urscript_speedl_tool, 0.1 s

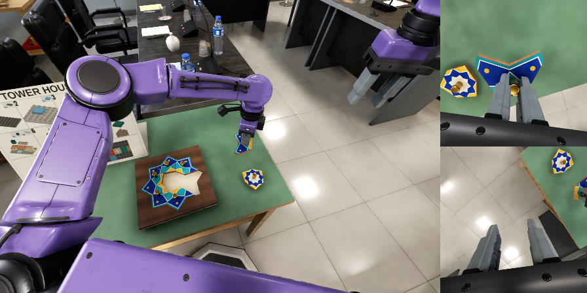R 318 243 306, 0 100 0, -98 0 17, 40. L 92 489 387, 0 100 0, 27 0 96, 15. Base. Camera 574, 0 81 59, 100 0 0

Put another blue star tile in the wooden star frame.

speedl(in_tool([0.000, 0.000, 0.000, 0.00, 0.00, 0.00]), a=5) # right
rq_move(147) # right
speedl(in_tool([0.037, -0.048, -0.005, 0.02, 0.00, -0.87]), a=5) # left
rq_move(255) # left
set_base([0.000, 0.000, 0.00])
